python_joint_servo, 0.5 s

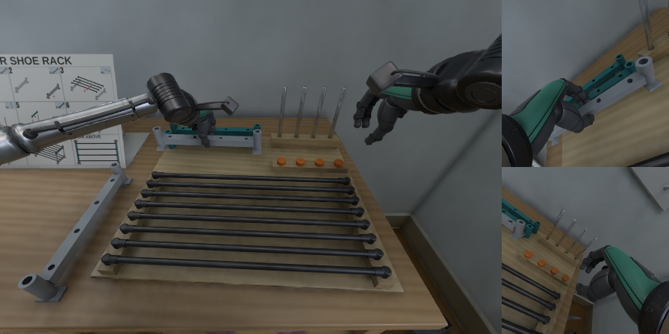R joints 75 64 -42 124 50 -81 50, 563 -231 181, 26 0 -97, 97 0 26, 30, tips 15 24 124, 24 69 125, 7 69 125, -10 40 66, -22 39 60. L joints 100 39 -86 92 48 -63 59, 684 119 80, 18 -1 -98, -98 5 -18, 18, tips 16 -29 124, 24 -62 125, 6 -62 125, -10 -42 56, -22 -41 51. Torso joints 154. Base. Head 0 27. Camera 199 0 400, 75 0 -66, 0 -100 0
right.servo_j([1.302, 1.118, -0.737, 2.172, 0.875, -1.414, 0.865])
right.gripper.move(0.030)
right.move_thumb(0.015, 0.024, 0.124)
right.move_index(0.024, 0.069, 0.125)
right.move_middle(0.007, 0.069, 0.125)
right.move_ring(-0.010, 0.040, 0.066)
right.move_little(-0.022, 0.039, 0.060)
left.servo_j([1.748, 0.684, -1.502, 1.600, 0.841, -1.094, 1.026])
left.gripper.move(0.018)
left.move_thumb(0.016, -0.029, 0.124)
left.move_index(0.024, -0.062, 0.125)
left.move_middle(0.006, -0.062, 0.125)
left.move_ring(-0.010, -0.042, 0.056)
left.move_little(-0.022, -0.041, 0.051)
torso.move(0.154)
base.move(0.000, 0.000, 0.000)
head.move(0.001, 0.471)

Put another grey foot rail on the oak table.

right.move_middle(0.007, 0.069, 0.126)
right.move_little(-0.021, 0.039, 0.060)
left.servo_j([1.785, 0.891, -1.455, 1.722, 1.153, -0.937, 0.583])
left.gripper.move(0.003)
left.move_thumb(0.016, -0.039, 0.121)
left.move_index(0.023, -0.058, 0.123)
left.move_middle(0.006, -0.057, 0.123)
left.move_ring(-0.011, -0.042, 0.056)
left.move_little(-0.022, -0.042, 0.050)
